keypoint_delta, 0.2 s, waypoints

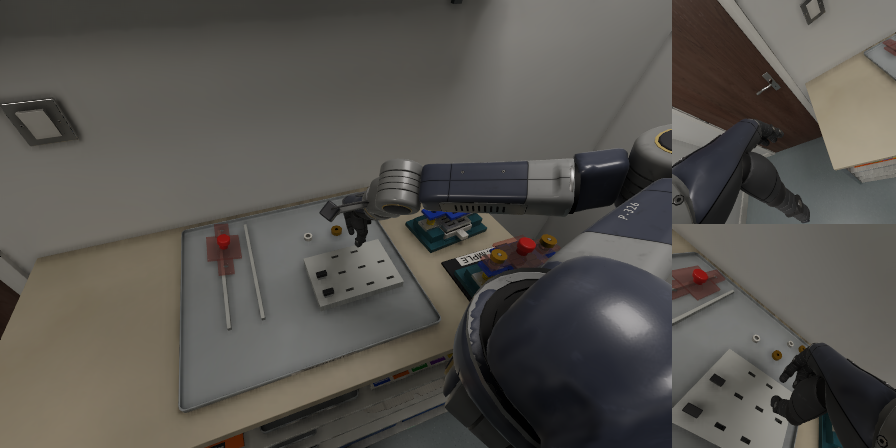R 42 484 464, 1 100 0, -35 0 94, 11, tips 15 28 124, 15 66 125, 6 43 73, -10 40 66, -21 39 59. L -562 260 -60, 0 100 0, 56 0 -83, 96, tips 15 12 123, 21 -106 124, 4 -106 125, -13 -107 122, -28 -104 102. Base. Head -34 44. Camera 607, 0 70 72, 100 0 0

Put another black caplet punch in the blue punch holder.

R434531463498501495496501504t500500500i500500500m500500500r500500500l500500500 L500500500 B500501501
